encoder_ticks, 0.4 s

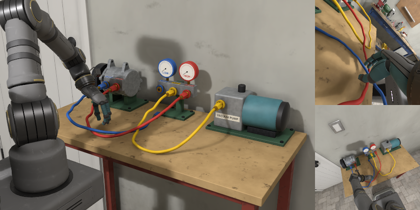R joints -59 26 -32 108 -16 74 141, 388 94 54, 6 -2 -100, -26 -96 0, 30, tips 13 18 105, 18 60 105, 4 60 105. Torso joints 486. Base. Camera -439 -690 513, 77 53 -35, 56 -83 -2
1379,2339,1685,3278,1863,2893,3653,30,13,18,105,18,60,105,4,60,105,486,0,0,2048

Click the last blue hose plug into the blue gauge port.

1424,2410,1661,3191,1789,2835,3599,30,13,18,105,18,60,106,4,60,105,486,0,0,2048
